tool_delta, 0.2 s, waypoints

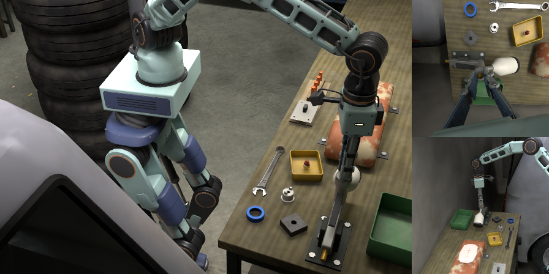R 284 709 797, 0 100 -1, 13 1 99, 17. Base. Camera 899, -2 61 79, 100 4 0

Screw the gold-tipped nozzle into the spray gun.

R500500500500500508483 B500500500
